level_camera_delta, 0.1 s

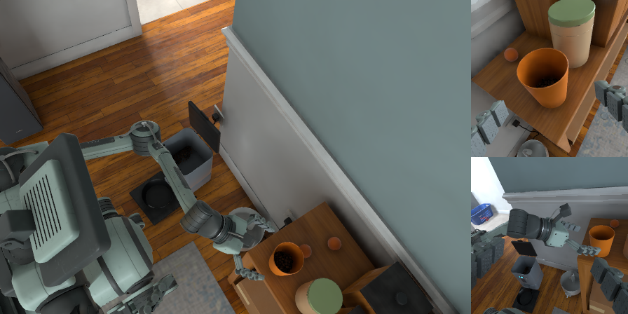R -7 756 44, 41 37 83, 73 41 -54, 116. L 180 937 166, 77 60 -21, -27 0 -96, 116. Camera 1757, 9 90 43, 99 -10 0

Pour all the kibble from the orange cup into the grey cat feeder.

R500500500 L526522495500500500500
